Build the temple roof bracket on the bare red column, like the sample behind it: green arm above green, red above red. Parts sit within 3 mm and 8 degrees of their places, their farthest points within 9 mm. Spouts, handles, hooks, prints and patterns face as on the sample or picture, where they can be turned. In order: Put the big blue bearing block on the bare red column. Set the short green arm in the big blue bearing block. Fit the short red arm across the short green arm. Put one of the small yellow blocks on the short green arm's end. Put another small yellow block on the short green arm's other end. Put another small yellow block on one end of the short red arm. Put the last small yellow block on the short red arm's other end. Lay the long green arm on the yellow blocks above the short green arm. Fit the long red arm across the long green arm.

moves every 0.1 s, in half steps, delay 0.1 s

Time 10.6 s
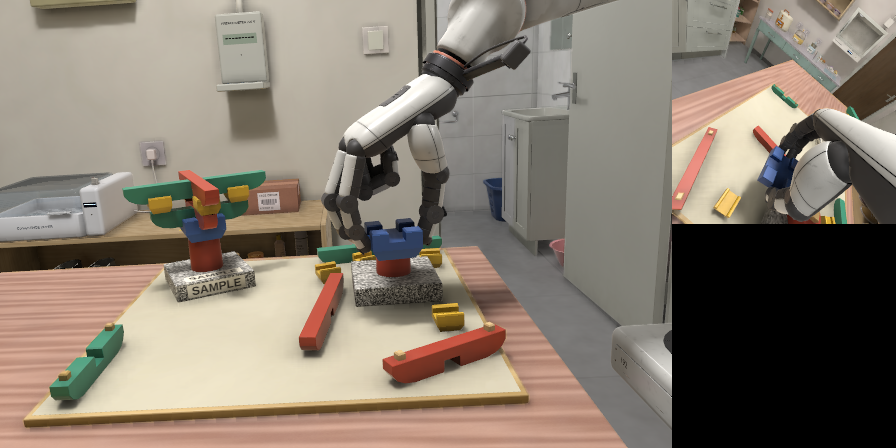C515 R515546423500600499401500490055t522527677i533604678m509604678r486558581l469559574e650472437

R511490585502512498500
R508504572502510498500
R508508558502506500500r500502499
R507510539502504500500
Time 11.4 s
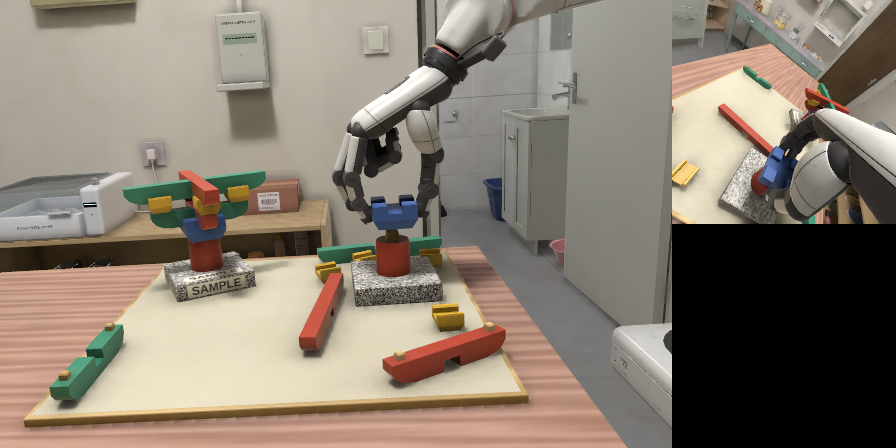C515 R518545447500600500400500500055t522527677i533604678m509604678r486561579l469560572e652473434

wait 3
R500498500
hold
hold
R498500500498498500500
R496502503498496500500
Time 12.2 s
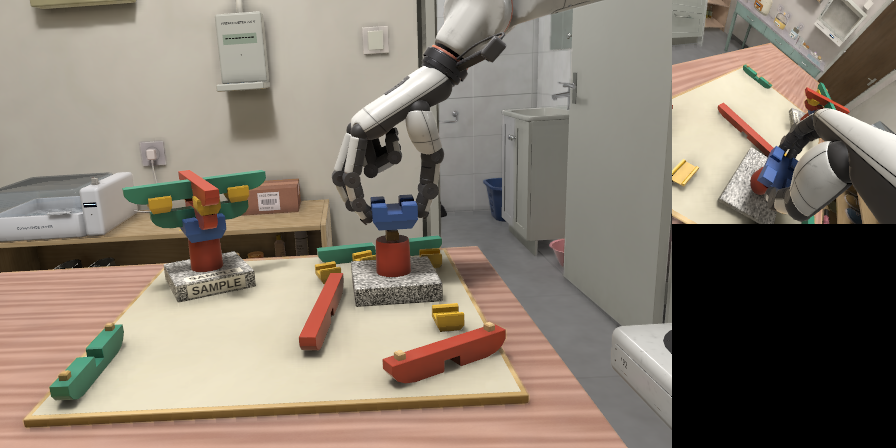C515 R518545447500600501400500500055t522527677i533604678m509604678r486561579l469560572e652473434

R497504505498496500500
R498504502
R500508500
R502510500
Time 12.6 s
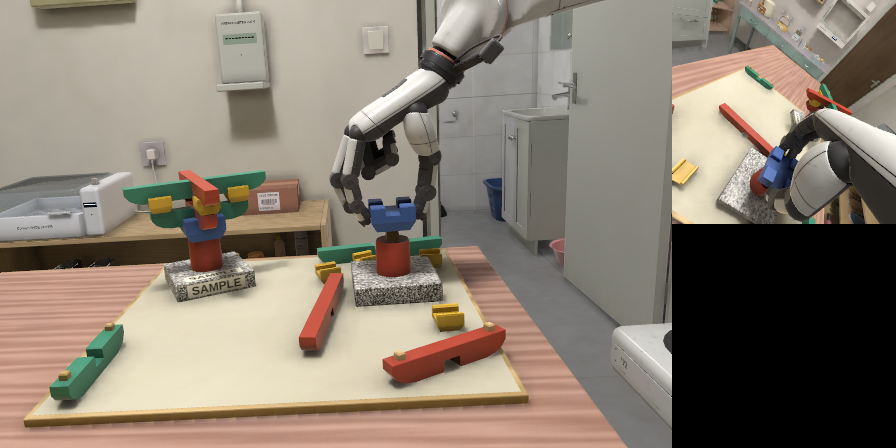C515 R517546447500600499400500498055t522527677i533604678m509604678r486561579l469560572e650473434

R502510500
R500510502
hold
hold
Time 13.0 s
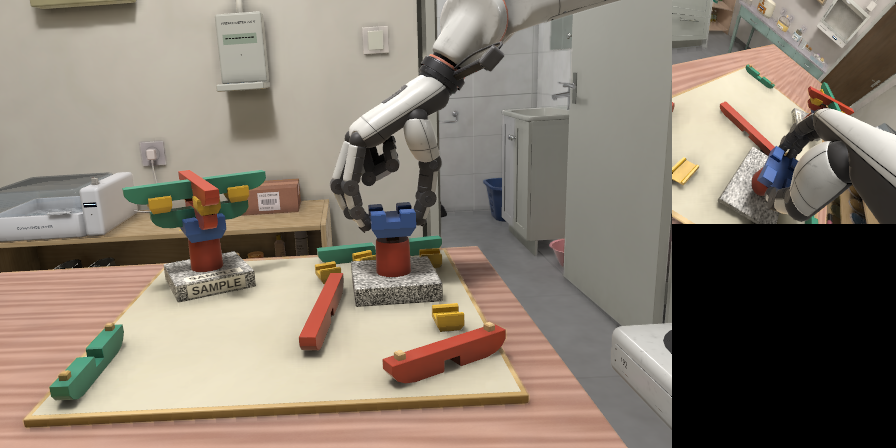C515 R517548447500600499400500498055t522527677i533604678m509603678r486561579l469560572e650473434

hold
R502506500
R502512500
R500514500t503532492m499484495
R500512500
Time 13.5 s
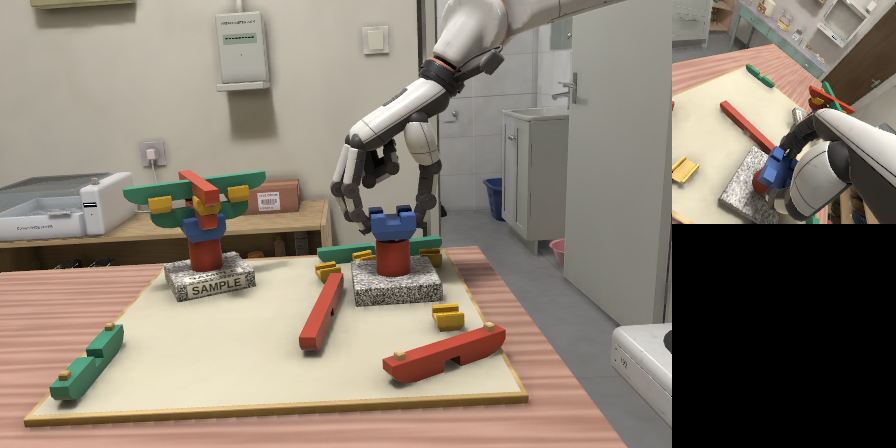C515 R517549447500600499400500498055t522527677i533604678m509604678r486561579l469560572e650473434

R500508500
Rt502524495i499488498m499488497
R500502500t501508499i500496499m500496499
R502500500t500499500i500501500m500501500
Rt500499500i500501500
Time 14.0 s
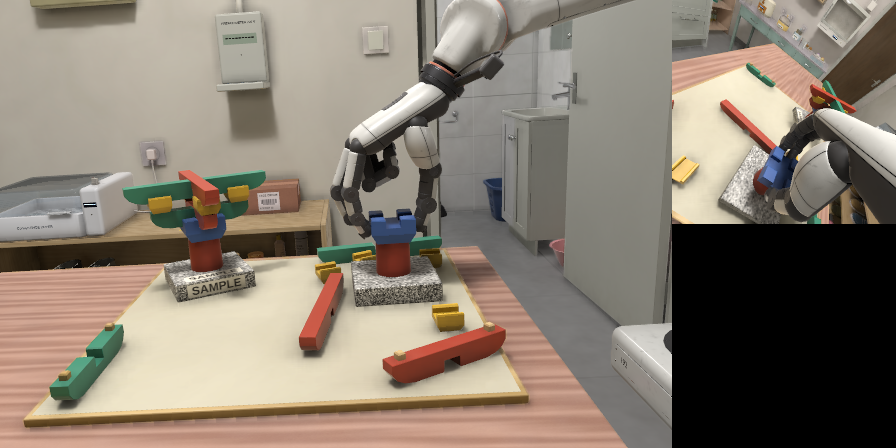C515 R517550447500600499400500498056t522526677i534604678m509604678r486561579l469560572e650473434

Rt500499500i500502500m500502500
R500500502t500498500i500502500m500502500
R500498502t500495500i500506500m500506500r500499502l500499502
R500496500t500495500m500506500
R500494500t500498500r500497508l501497507
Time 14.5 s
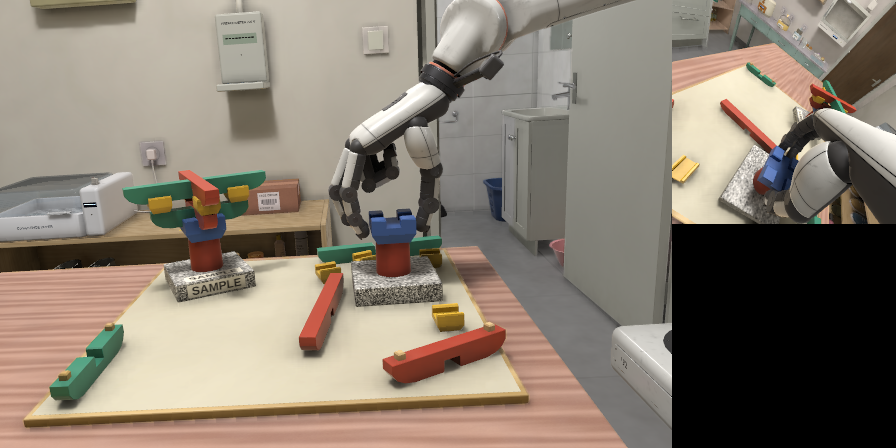C515 R517550447500600499400500498066t522522677i534610678m509610678r486560581l468559573e650473434

R500488500r500498505l501498504
R496480499r500496506l501498507
R487464494r500498505l501499506
R474454490r500498504l501499506
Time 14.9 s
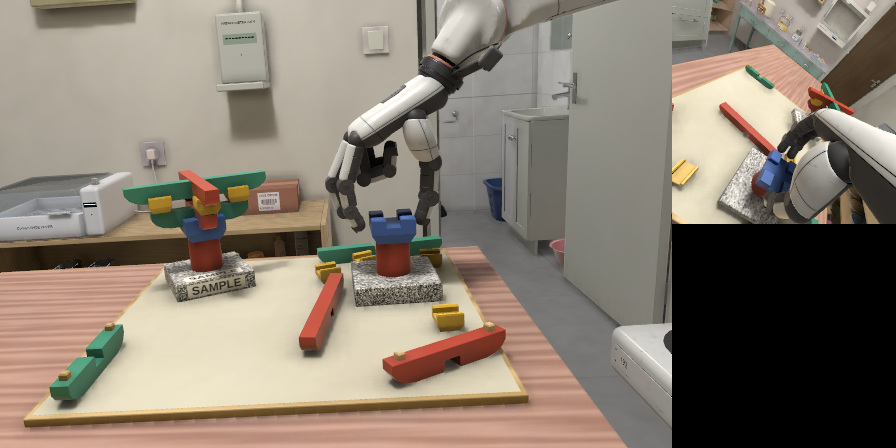C515 R516547447500600499400500498070t522521677i534612678m509612678r486556588l469556580e650473434

R457456483r500500503
R441468476t500503500i500497500m500497500r500501503
R428486470t500509500i500491500m500492500
R421496467500502500500t500512500i500488500m500488500
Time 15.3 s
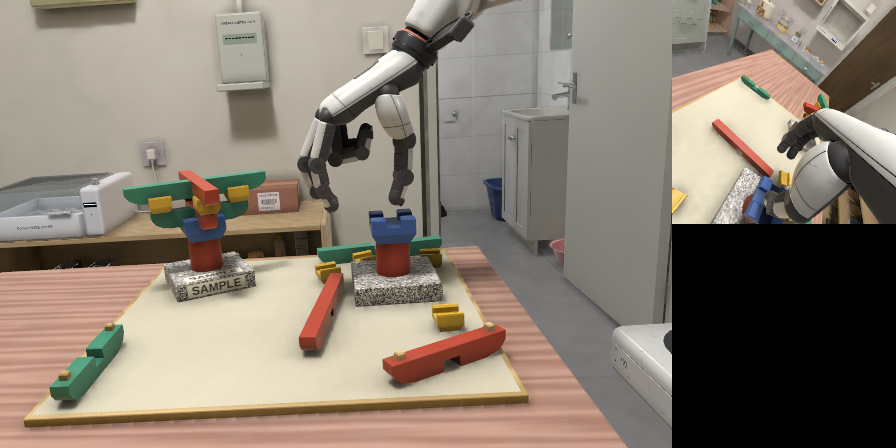C515 R505538442501600500400501498066t522522677i534610678m509610678r486556593l470555585e642472436

R421500467t500511500i500488500m500488500
R419500467t500510500i500494500m500489500
R419500467t500503500i500494500m500495500
R419500467499502504500t500503500m500497500
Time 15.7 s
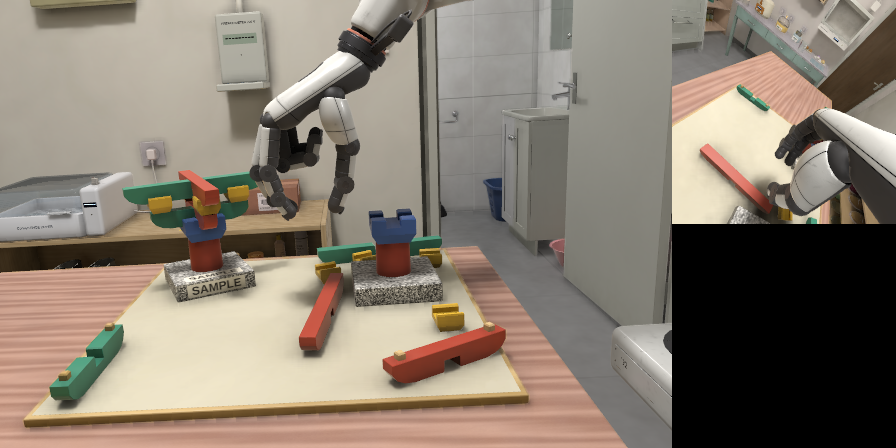C515 R487538435502600500400502499038t522536677i534597678m509595678r486557594l470555585e625472437

R421498465i500498500
R421498467500502502500t500510498i499496499m500494499r500501497l500501498
R419500467500502502500t500501500i500499500m500499500r500501500l500501500
R419502467t499500500l500500501
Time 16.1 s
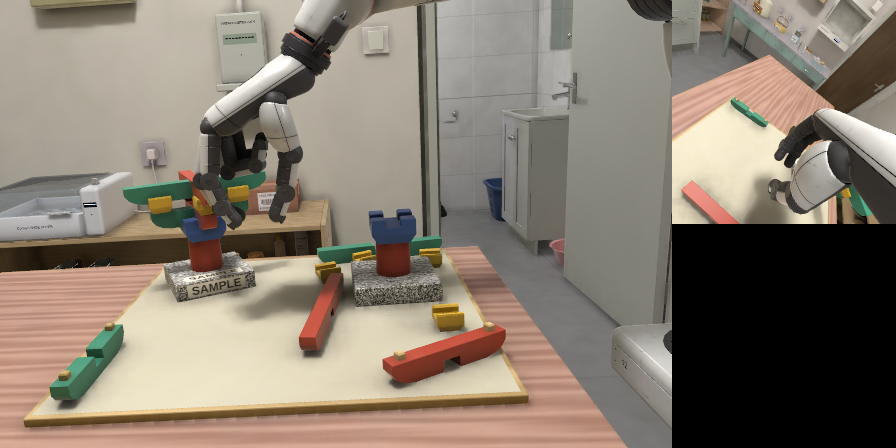C515 R470538428502600500400502501028t522542676i533592678m509591677r486557592l470556584e607476436

R419506467501502504500
R419512467t500499500
R419526465
R419540467498502502500
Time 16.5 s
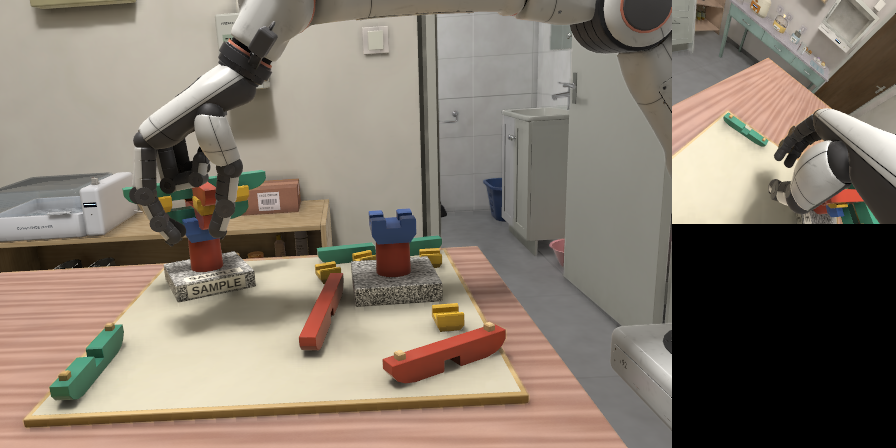C515 R452541420501600501400501502031t521540676i534593678m509593678r486558594l470556585e589485433

R419556467
R424566470499502504500
R435562475
R448546479
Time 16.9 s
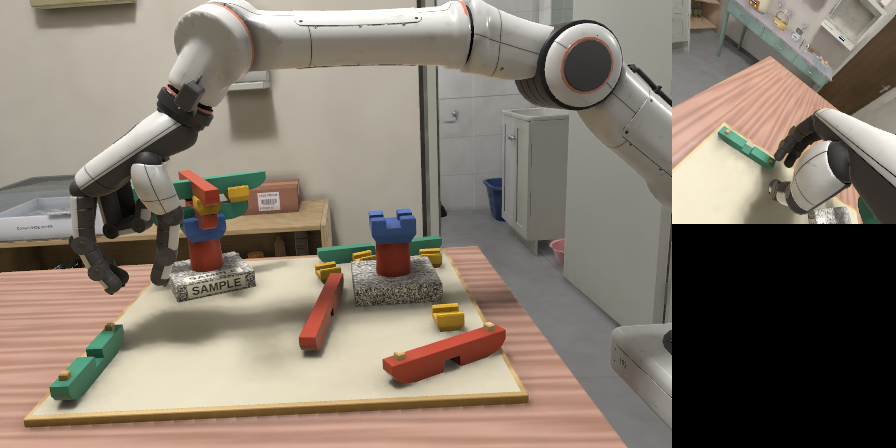C515 R435553413502600500400502503032t521539676i534593678m509593678r486558594l470556585e570501429

R463530486
R479518494500502502500
R492506499
hold
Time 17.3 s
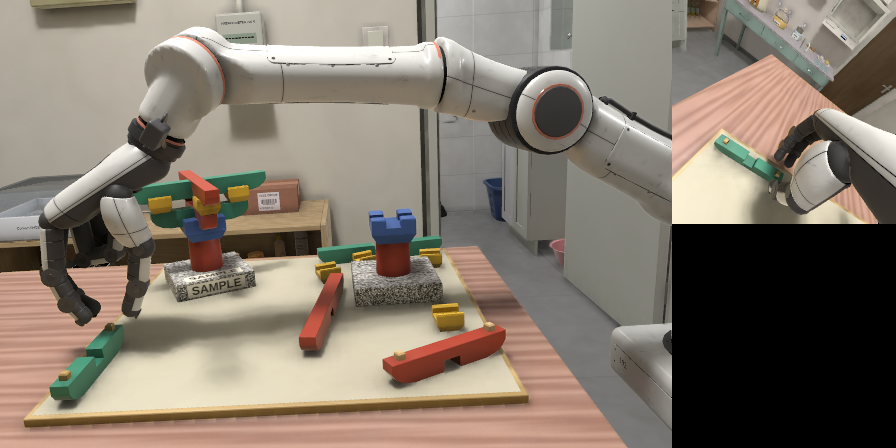C515 R427560410501600501400501504032t521539676i534593678m509593678r486558594l470556585e561513427

hold
hold
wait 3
R502496502
hold
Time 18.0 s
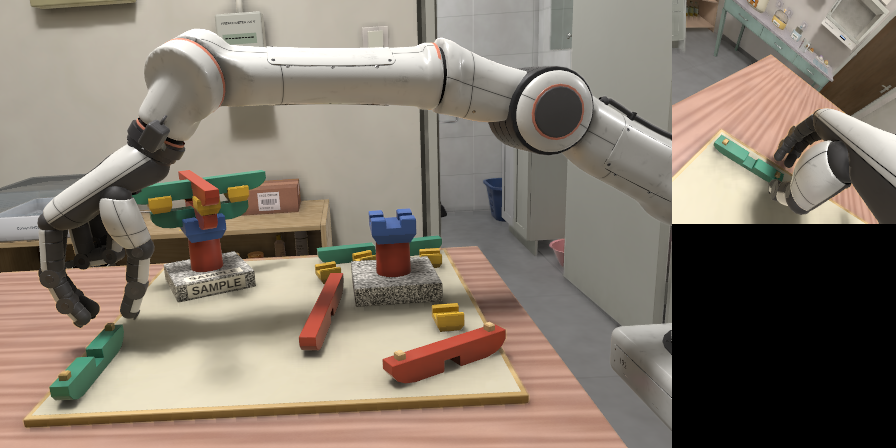C515 R427560410500600500400500504032t521539676i534593678m509593678r486558594l470556585e561513427

hold
hold
R500512502
R498528502
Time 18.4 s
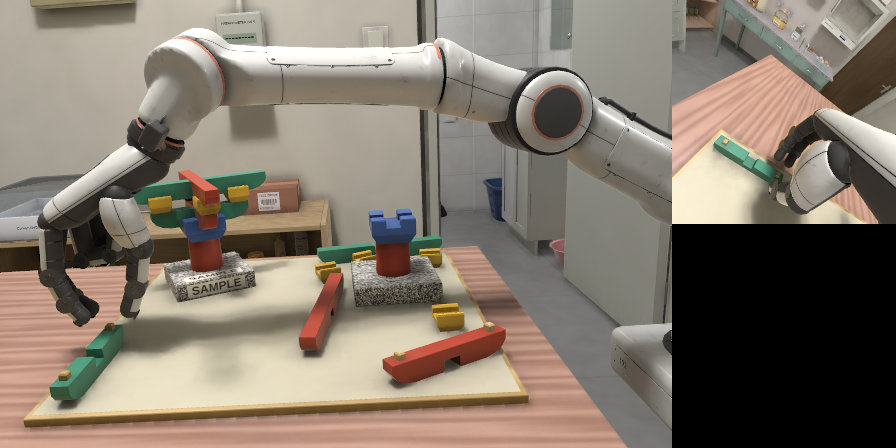C515 R427560410500600500400500504032t521539676i534593678m509593678r486558594l470556585e561514427

R496536503
R498532502t500502500i500497500m500497500
R502520502t500504500i500495500m500495500
R502508502i500494500m500495500
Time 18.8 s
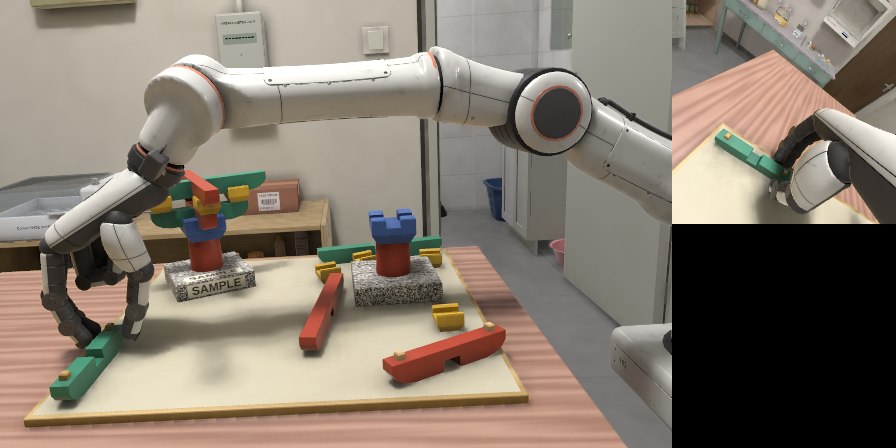C515 R426568411501600500400501504029t521541676i534591678m509591678r486558594l470556585e561514427

Rt500504500i500494500m500495500
Rt500503500i500494500m500495500
Rt500503500i500494500m500495500
Rt500500501i500499500m500495500
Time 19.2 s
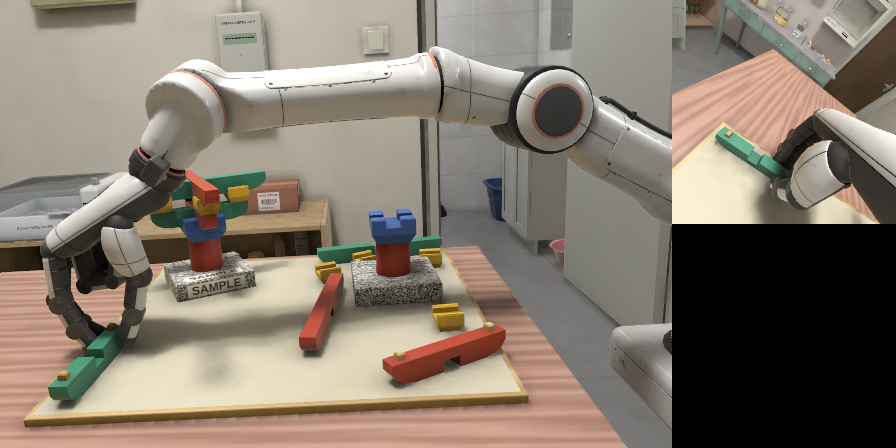C515 R426568411500600500400500504018t522545676i534584679m509584678r486558594l470556585e562513427

Rt500499500m500498500
Rt501511497i499493498m500496498r500500498l501500498
Rt502523493i498488496m500492495r500500496l501500496
R502490502t503530489i497484494m499488493r500500496
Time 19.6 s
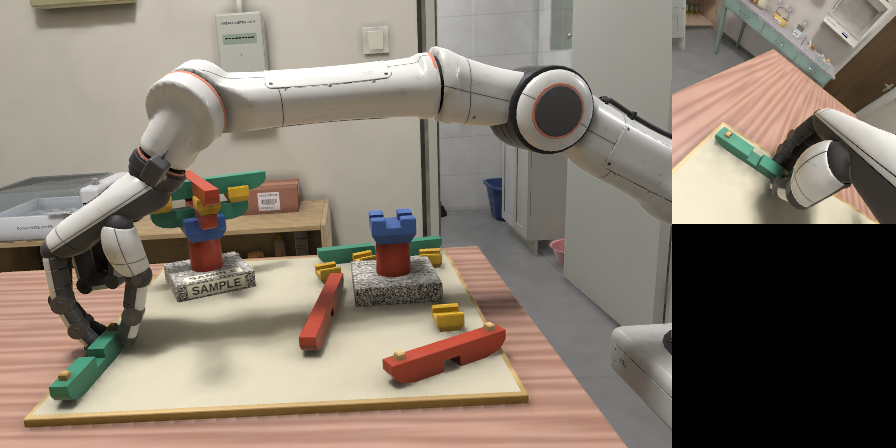C515 R426568411500600500400500504015t522545676i534582678m509582678r486557592l470556584e562513427

R506478501t503529490m499488494r499500496l501501496
R515458506500506500500m499487494r499500496l501501496
R526442510500510500500i497484494r500501496
R541428515500516502500r500501496l500501497
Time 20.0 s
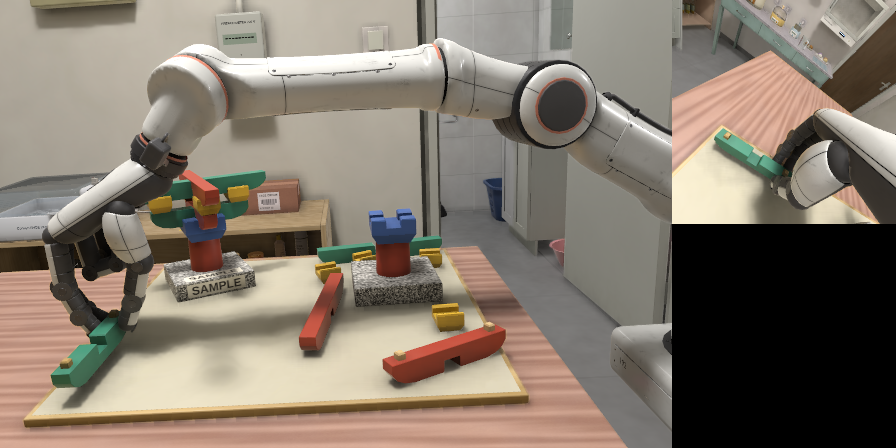C515 R428562411500600500400500507013t521547676i534581678m508582677r486557587l470557579e563512427

R556424519500522500500r500501496l500501497
R567422523500526498500
R573424526502530498500r500501497l500501497
R577434525502530498500
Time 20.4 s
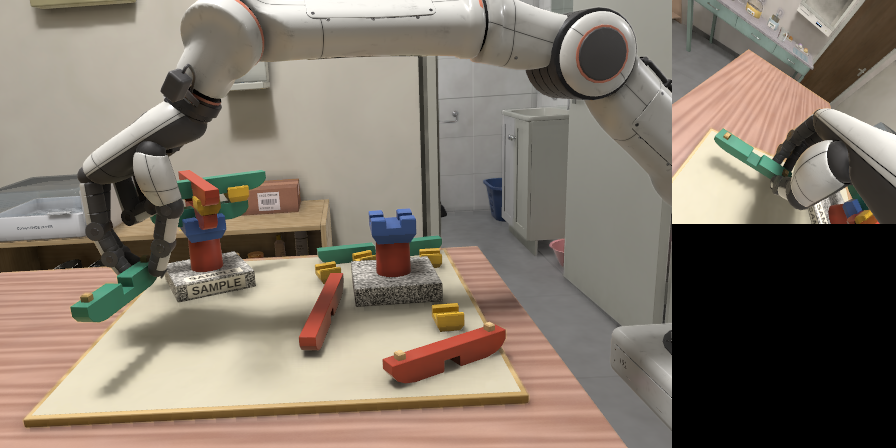C515 R440547415499600500403500524013t521547676i534581678m508582677r486558583l470558575e573498427

R577444525502530498500t503529490m500488495r499502498l500501498
R576466528502532498500
R576482528502532498500
R576494528501530496500m499487494r500502499
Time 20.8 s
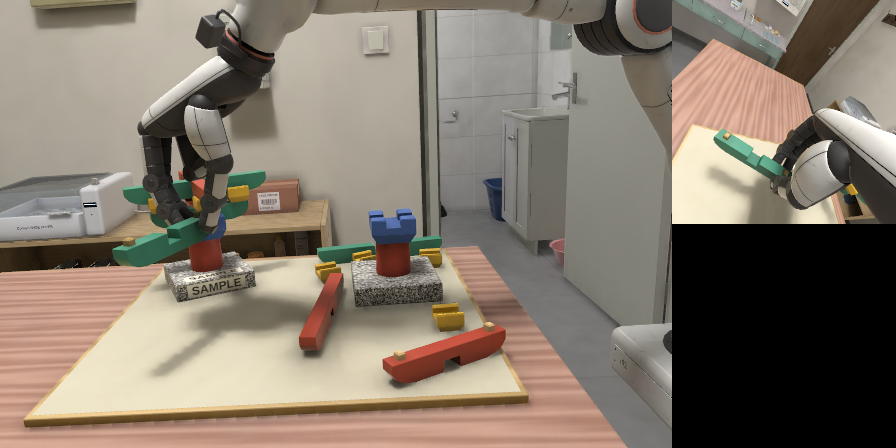C515 R456537421498600500412499547013t521547676i534581678m509582678r486560580l469559573e588486428

R578498527501530496500
R578500527501532496500
R575498526502532498500
R575498526502530498500
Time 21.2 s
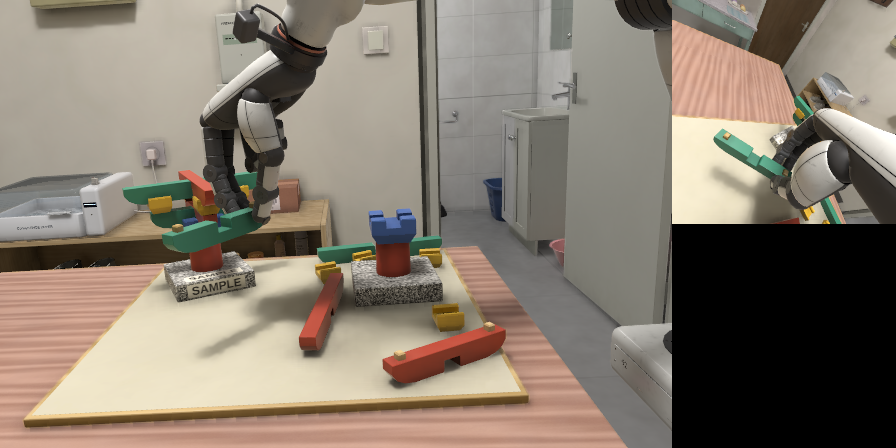C515 R472536427499600500425499566013t521547676i534581678m509582678r486561580l469559573e601479429

R578500527501530496500
R576500528499532496500
R576500528499532496500
R576498528501530496500
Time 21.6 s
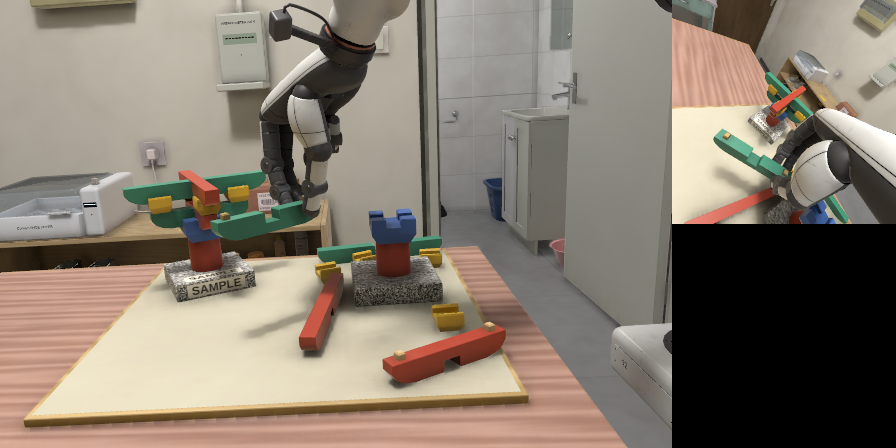C515 R488536432498600499442499582013t521547676i534581678m509582678r486561580l469559573e612475431

R576498528501532496500
R575500526501532496500
R576500528501532496500
R575500526502530498500
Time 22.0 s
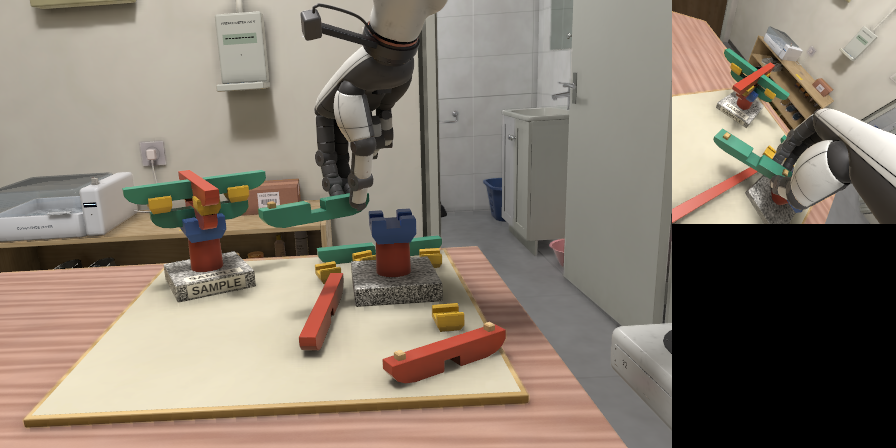C515 R505536438499600500463500593013t521547676i534581678m509582678r486561580l469559573e622473433

R576500528502530498500
R575500526501532496500
R571500524499530496500
R561504522499526496500
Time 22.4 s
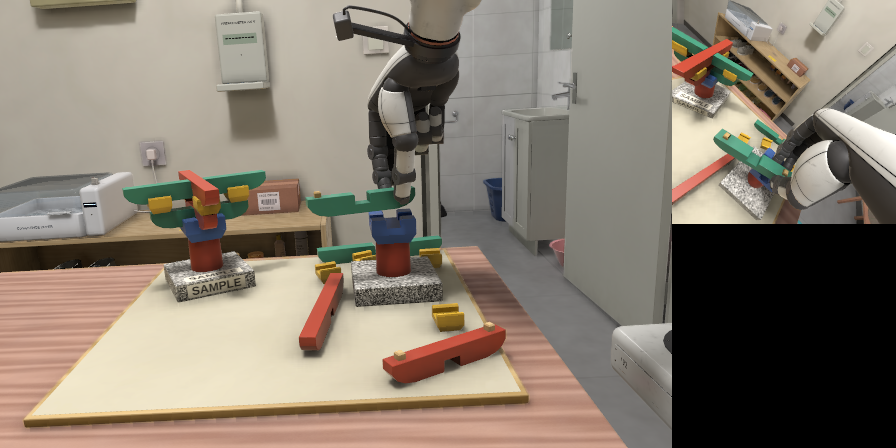C515 R521536443498600500486500599013t521547676i534581678m509582678r486561580l469559573e631472435

R550508518501522496500
R533510513501514496500
R519506507502508498500t504529490
R511504504
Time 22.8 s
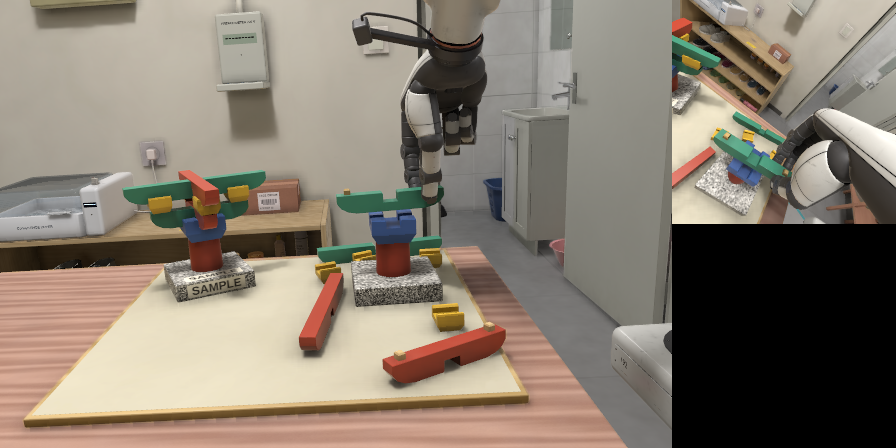C515 R530538447499600500499500600013t521547676i534581678m509582678r486561580l469559573e636472436

R504502501500502498500
hold
hold
hold
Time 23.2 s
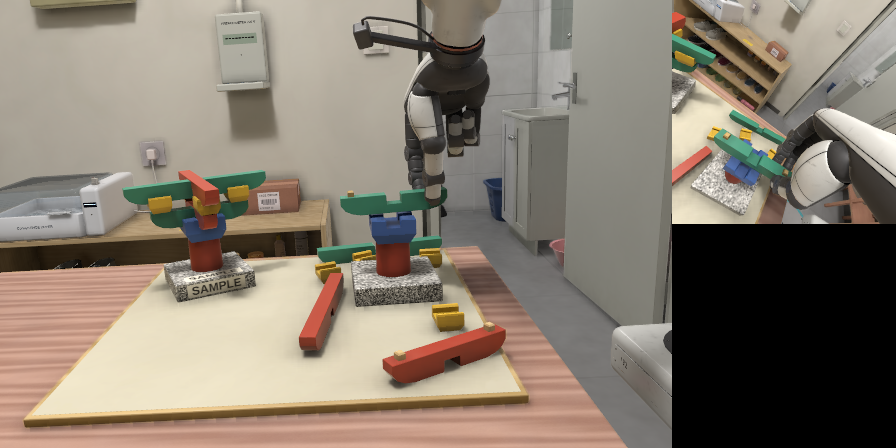C515 R531539447500600500501500600013t521547676i534581678m509582678r486561580l469559573e636472436

hold
R499498504500500502500
R497500507501502504500
R499502506
R501504504
R500506502
